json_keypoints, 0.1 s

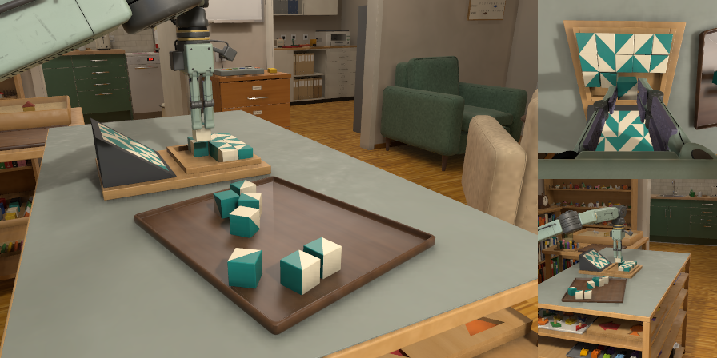R 697 308 108, 1 0 -100, 0 -100 0, 31. Base. Camera 472 -538 272, 38 86 -33, 91 -41 -2
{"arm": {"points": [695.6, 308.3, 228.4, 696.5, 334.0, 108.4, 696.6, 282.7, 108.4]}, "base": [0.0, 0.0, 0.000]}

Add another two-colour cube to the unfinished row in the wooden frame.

{"arm": {"points": [695.7, 308.3, 224.4, 696.4, 332.2, 104.4, 696.6, 284.5, 104.4]}, "base": [-0.1, -0.1, 0.000]}
